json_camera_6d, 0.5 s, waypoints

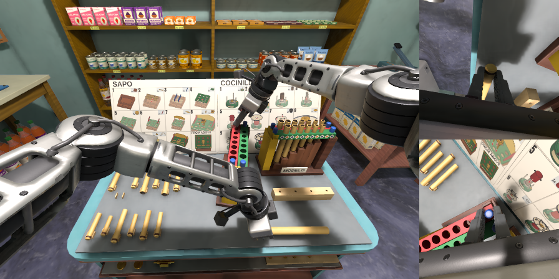R 100 -65 626, -37 60 71, 43 -57 70, 18. L 148 247 492, 35 73 59, 0 -63 78, 18. Base. Head 0 39. Camera 552, 0 -78 -63
{"right": {"position": [0.100, -0.065, 0.626], "rotation": [-0.825, -0.563, 0.048, 0.429, -0.569, 0.702], "gripper": 0.018}, "left": {"position": [0.148, 0.247, 0.492], "rotation": [-0.938, 0.270, 0.220, 0.001, -0.630, 0.777], "gripper": 0.018}, "base": [0.000, 0.000, 0.000], "head": [0.000, 0.679]}

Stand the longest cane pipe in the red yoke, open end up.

{"right": {"position": [0.099, -0.074, 0.619], "rotation": [-0.823, -0.567, 0.046, 0.430, -0.567, 0.702], "gripper": 0.018}, "left": {"position": [0.109, 0.155, 0.423], "rotation": [-0.826, 0.419, 0.376, 0.029, -0.636, 0.771], "gripper": 0.013}, "base": [0.000, 0.000, 0.000], "head": [0.000, 0.678]}
